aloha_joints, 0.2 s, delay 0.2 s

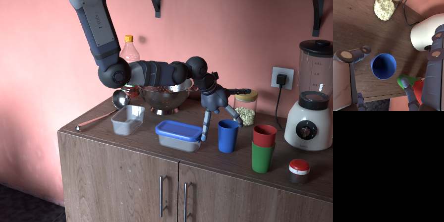R joints 41 8 84 -11 -57 91, 399 -289 128, 50 -29 -82, -50 -86 0, 107, tips 0 -62 147, 115 0 129, 0 61 147, -115 0 129. Torso joints 610. Base. Camera -954 -729 790, 81 41 -41, 45 -89 1
[0.709, 0.143, 1.467, -0.193, -0.992, 1.585, 0.72, 0.000, -0.062, 0.147, 0.115, 0.000, 0.129, 0.000, 0.061, 0.147, -0.115, 0.000, 0.129, 0.610, 0.000, 0.000, 0.000]

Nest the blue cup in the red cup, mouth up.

[0.706, 0.162, 1.299, -0.156, -0.845, 1.543, 0.56, 0.000, -0.049, 0.147, 0.114, 0.000, 0.130, 0.000, 0.048, 0.147, -0.114, 0.000, 0.130, 0.610, 0.000, 0.000, 0.000]
